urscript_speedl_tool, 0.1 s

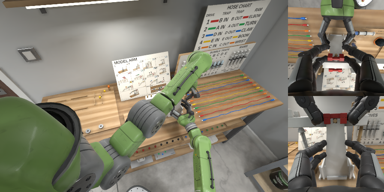R 203 624 481, -28 0 96, 96 0 28, 44, tips 19 -30 146, 18 30 146, -18 35 146, -18 -34 146. L 207 544 470, -4 99 13, -96 0 -29, 39, tips 18 27 146, 18 -27 147, -18 -29 147, -18 29 147. Base. Head 29 49. Camera 771, 0 75 66, 100 0 0

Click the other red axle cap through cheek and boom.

speedl(in_tool([0.000, 0.000, 0.000, 0.00, 0.00, 0.00]), a=5) # right
rq_move(196) # right
set_thumb([0.000, 0.000, 0.000]) # right
set_index([0.000, 0.000, 0.000]) # right
set_middle([0.000, 0.000, 0.000]) # right
set_ring([0.000, 0.000, 0.000]) # right
speedl(in_tool([0.008, 0.009, 0.016, 0.00, 0.00, 0.00]), a=5) # left
rq_move(176) # left
set_thumb([0.000, 0.000, 0.000]) # left
set_index([0.000, 0.000, 0.000]) # left
set_middle([0.000, 0.000, 0.000]) # left
set_ring([0.000, 0.000, 0.000]) # left
set_base([0.000, 0.000, 0.00])
set_head([0.00, 0.00])
